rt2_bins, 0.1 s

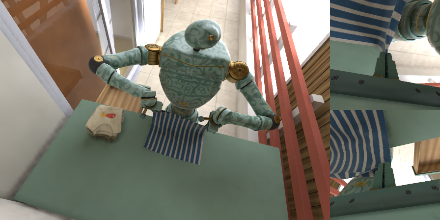R 309 -158 946, -30 7 -95, -3 -100 -7, 2. L 314 168 925, -23 -15 -96, -97 0 23, 3. Base. Camera 886 12 1811, -57 -11 -82, -25 97 5

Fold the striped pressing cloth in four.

0 128 128 128 128 128 128 255 128 128 128 128 129 128 248 128 128 128
